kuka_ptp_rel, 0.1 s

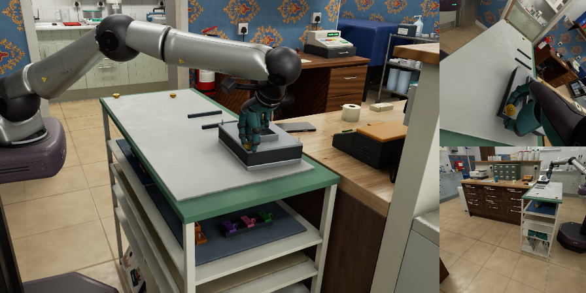R joints 35 62 1 34 31 103 -119, 595 -264 942, 0 0 -100, 7 100 0, 31, tips 15 24 124, 24 70 125, 6 70 125, -10 40 66, -21 39 60. Torso joints 609. Base. Camera 236 -1030 1294, 32 86 -40, 94 -34 2

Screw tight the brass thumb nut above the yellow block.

GRIP(30.4)
SET_index({index_x -0.4, index_y -1.1, index_z 0.5})
SET_middle({middle_x -0.4, middle_y -1.5, middle_z 0.0})
